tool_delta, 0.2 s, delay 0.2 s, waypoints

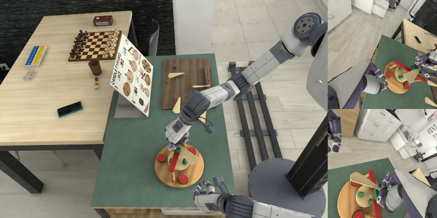R -16 887 544, 3 100 8, -86 7 -50, 0, tips 18 35 107, 19 55 108, 6 44 64, -10 42 57, -22 41 52. L 64 891 375, 0 57 82, 87 -41 28, 0, tips 15 -37 124, 16 -57 126, 6 -44 74, -10 -40 66, -22 -39 59. Base. Camera 1084, -7 77 64, 100 9 0

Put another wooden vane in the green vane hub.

R485485463500500500504t500498499i499505500m500499507r500499504l501498503 L500501500500500500501t500500500i500500500m500500500r500500500l500500500 B500500500
